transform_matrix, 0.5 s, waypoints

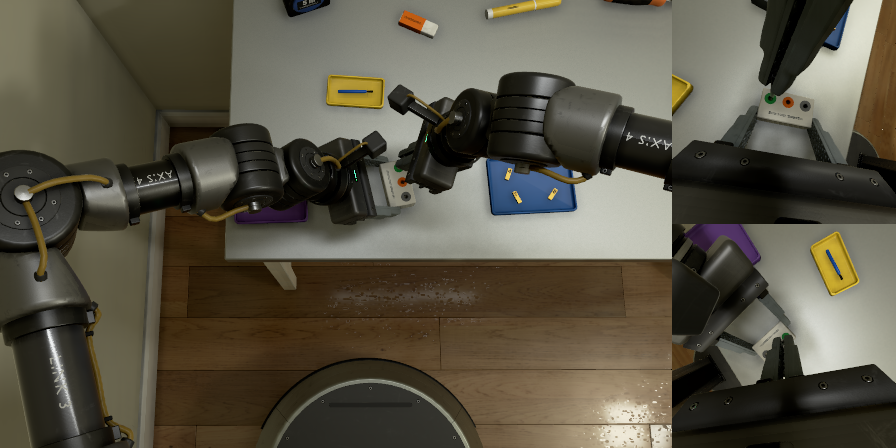R 568 -17 74, 10 32 -94, 95 -31 0, 4. L 543 10 20, 13 -63 -77, -98 -21 0, 69. Camera 303 91 931, 20 -1 -98, 0 -100 1
right matrix: 0.289 0.952 0.100 0.568 0.895 -0.306 0.325 -0.017 0.340 -0.004 -0.940 0.074; gripper: 0.004
left matrix: 0.164 -0.977 0.133 0.543 -0.750 -0.211 -0.627 0.010 0.641 0.003 -0.768 0.020; gripper: 0.069

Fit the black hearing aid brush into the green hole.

right matrix: 0.288 0.952 0.102 0.569 0.895 -0.306 0.325 -0.017 0.341 -0.003 -0.940 0.070; gripper: 0.000
left matrix: 0.164 -0.977 0.134 0.543 -0.751 -0.211 -0.626 0.010 0.640 0.002 -0.768 0.020; gripper: 0.059
